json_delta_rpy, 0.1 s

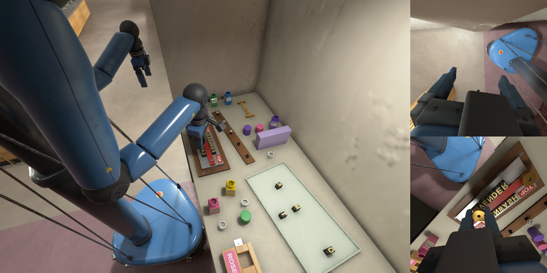R 310 -138 77, 0 1 -100, 81 58 0, 26. L 299 329 143, 1 1 -100, -56 -83 -1, 94. Base. Camera 91 -536 629, 34 57 -75, 82 -57 -6

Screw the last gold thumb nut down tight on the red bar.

{"right": {"position": {"x": -4.2, "y": -16.1, "z": -0.3}, "rotation": {"roll": 0.1, "pitch": 0.2, "yaw": 6.3}, "grip": 0.00}}
